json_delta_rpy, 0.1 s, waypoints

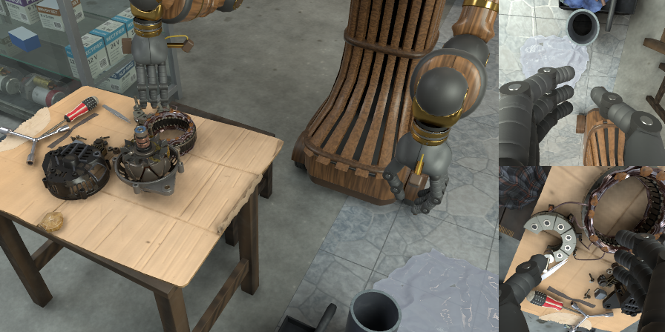R 549 -379 603, 11 -3 -99, 76 64 6, 75, tips 0 -49 145, 23 44 146, 0 44 147, -23 43 146. L 579 237 577, 0 0 -100, 0 -100 0, 18, tips 0 19 145, 23 -17 146, 0 -17 146, -23 -17 146. Camera 1271 288 1242, -64 -37 -68, -48 88 -2

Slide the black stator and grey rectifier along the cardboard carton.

{"right": {"position": {"x": -1.9, "y": -0.4, "z": -17.0}, "rotation": {"roll": 0.8, "pitch": 4.7, "yaw": 15.7}, "grip": 0.57, "thumb": {"thumb_x": 0.0, "thumb_y": 3.0, "thumb_z": -1.0}, "index": {"index_x": 0.0, "index_y": -0.2, "index_z": -0.1}, "middle": {"middle_x": 0.0, "middle_y": 0.0, "middle_z": -0.1}, "ring": {"ring_x": 0.0, "ring_y": 1.0, "ring_z": 0.0}}, "left": {"position": {"x": 0.1, "y": 0.1, "z": 0.0}, "thumb": {"thumb_x": 0.0, "thumb_y": 0.6, "thumb_z": 0.0}, "index": {"index_x": 0.0, "index_y": -0.2, "index_z": 0.0}, "middle": {"middle_x": 0.0, "middle_y": -0.2, "middle_z": 0.0}, "ring": {"ring_x": 0.0, "ring_y": -0.2, "ring_z": 0.0}}}
